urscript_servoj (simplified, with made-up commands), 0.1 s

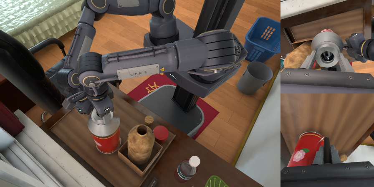R joints 3 74 33 56 -29 69 -94, 569 12 111, -23 37 -90, -85 -52 0, 17. L joints -3 52 27 59 -40 83 -154, 597 101 280, 0 0 -100, -8 -100 0, 60. Torso joints 551. Base. Camera 724 427 889, -38 -42 -82, -78 62 5
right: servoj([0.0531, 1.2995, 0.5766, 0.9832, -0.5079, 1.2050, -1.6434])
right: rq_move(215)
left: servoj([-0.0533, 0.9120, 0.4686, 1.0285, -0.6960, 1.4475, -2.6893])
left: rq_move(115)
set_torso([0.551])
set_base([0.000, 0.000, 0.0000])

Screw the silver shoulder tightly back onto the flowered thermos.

right: servoj([0.0521, 1.2999, 0.5770, 0.9826, -0.5089, 1.2058, -1.6469])
right: rq_move(255)
left: servoj([-0.0546, 0.9139, 0.4682, 1.0245, -0.6955, 1.4500, -2.6902])
left: rq_move(90)
set_base([0.000, 0.000, 0.0003])
